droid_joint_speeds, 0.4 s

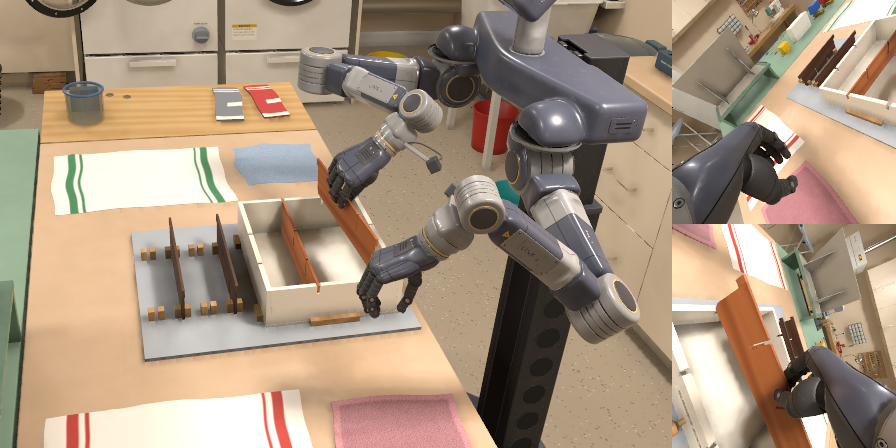R joints 4 93 -85 117 54 -110 70, 380 2 179, 19 -37 -91, 90 44 1, 0, tips 17 41 123, 21 56 126, 6 52 124, -12 47 121, -28 51 110. L joints 86 69 -54 104 83 -92 -11, 415 392 207, 0 0 -100, -94 34 0, 25, tips 15 -27 124, 21 -67 125, 4 -67 125, -12 -68 122, -28 -70 109. Torso joints 604. Base. Camera 831 1412 1007, -25 -82 -51, -96 26 7

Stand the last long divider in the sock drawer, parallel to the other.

[-0.08, 0.17, -0.38, -0.03, 0.08, 0.15, 0.46, 1.00, 0.000, 0.000, 0.000, 0.000, 0.000, 0.000, 0.000, 0.000, 0.000, 0.000, 0.000, 0.000, 0.000, 0.000, 0.000, 0.00, 0.00, 0.00, 0.00, 0.00, 0.00, 0.00, 0.74, 0.000, 0.000, 0.000, 0.000, 0.000, 0.000, 0.000, 0.000, 0.000, 0.000, 0.000, 0.000, 0.000, 0.000, 0.000, -0.001, 0.000, 0.000, 0.000]
